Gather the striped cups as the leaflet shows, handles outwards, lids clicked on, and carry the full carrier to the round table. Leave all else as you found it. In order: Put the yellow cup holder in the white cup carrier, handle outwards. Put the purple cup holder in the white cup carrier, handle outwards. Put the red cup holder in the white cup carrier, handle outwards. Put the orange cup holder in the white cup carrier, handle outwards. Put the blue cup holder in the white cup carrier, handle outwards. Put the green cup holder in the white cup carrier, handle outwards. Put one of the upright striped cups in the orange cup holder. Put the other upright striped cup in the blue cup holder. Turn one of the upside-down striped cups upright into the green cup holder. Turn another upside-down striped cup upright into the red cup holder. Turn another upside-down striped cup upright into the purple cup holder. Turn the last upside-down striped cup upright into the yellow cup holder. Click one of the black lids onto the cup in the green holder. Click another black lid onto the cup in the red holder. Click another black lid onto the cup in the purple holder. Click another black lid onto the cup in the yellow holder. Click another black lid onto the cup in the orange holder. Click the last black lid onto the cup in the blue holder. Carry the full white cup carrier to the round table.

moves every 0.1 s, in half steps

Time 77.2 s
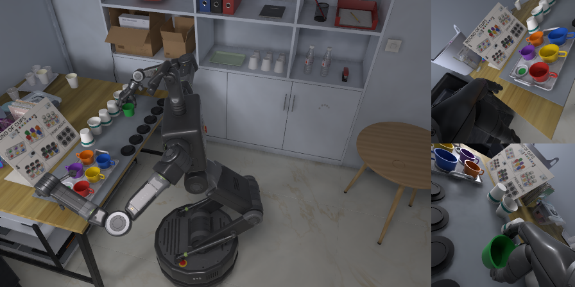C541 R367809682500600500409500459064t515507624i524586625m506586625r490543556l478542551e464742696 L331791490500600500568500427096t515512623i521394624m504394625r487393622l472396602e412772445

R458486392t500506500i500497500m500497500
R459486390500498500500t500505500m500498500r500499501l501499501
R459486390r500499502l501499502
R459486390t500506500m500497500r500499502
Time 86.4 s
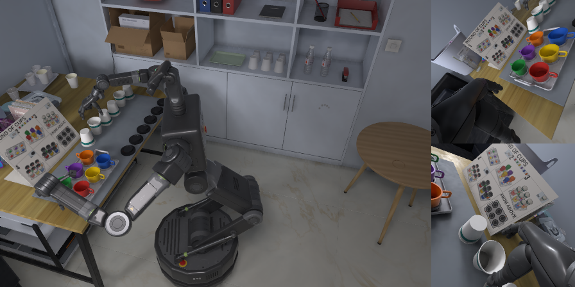C541 R321803658500600500405500469091t515494624i524600625m506600626r490540566l479539559e419754687 L330791490500600500568500427096t515512623i521394624m504394625r487393622l472396602e412772445

hold
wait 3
R502496496
R502498494
hold
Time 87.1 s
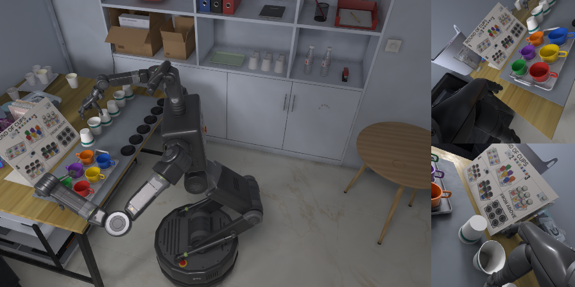C541 R321803658500600500405500469091t515494624i524600625m506600626r490540566l479539559e419754687 L331791490500600500568500427096t515512623i521394624m504394625r487393622l472396602e412772445

hold
hold
R503510499
R504526502
R504542502
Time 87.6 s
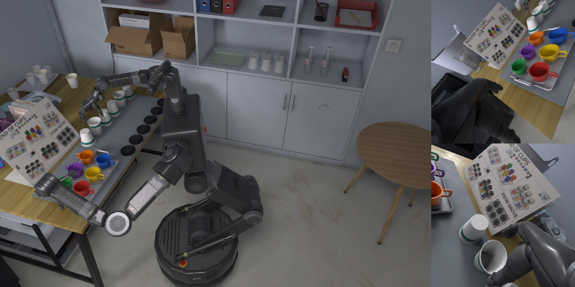C541 R322805657500600500405500469091t515494624i524600625m506600626r490540566l479539559e419755687 L331791490500600500568500427096t515512623i521394624m504394625r487393622l472396602e412772445

R504548502
R503544499
R502532501
R503516499
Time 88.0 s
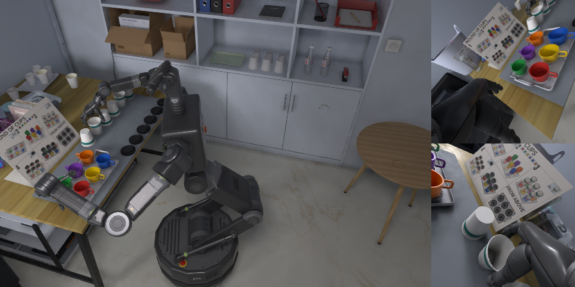C541 R322814658500600500405500469091t515494624i524600625m506600626r490540566l479539559e419758686 L330791490500600500568500427096t515512623i521394624m504394625r487393622l472396602e412772445

hold
hold
hold
Rt500506500i500495500m500495500
Rt500512500i500489500m500489500
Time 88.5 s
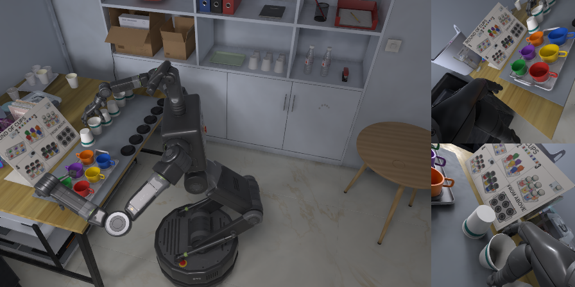C541 R322815658500600501405500469088t516496624i524598626m506599626r490540566l479539559e419758686 L331791490500600500568500427096t515512623i521394624m504394625r487393622l472396602e412772445

Ri500489500m500489500
Rt500510501i500496501m500495500r500500499l500500499
Rt499501500i500499500r501500500l500500501
Rt500506500i500497500m500497500l501500500
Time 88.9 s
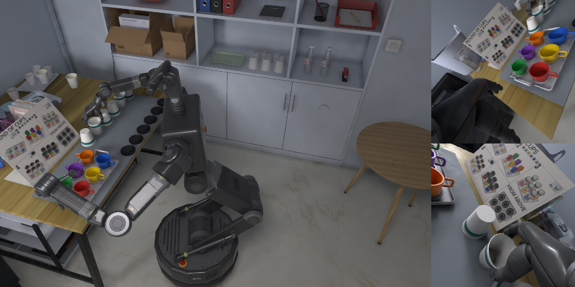C541 R322815658500600501405500469069t515506625i524590626m506590626r490540565l479539559e419758686 L331791490500600500568500427096t515512623i521394624m504394625r487393622l472396602e412772445

Rt501517499i499491500m500490499r500501498l500500498
Rt502530496i499485499m500484497r500500497l500500497
R501488498t502531495i499485499m500484497
R501474498t501524497i499487499m500487498r500500497l501501497
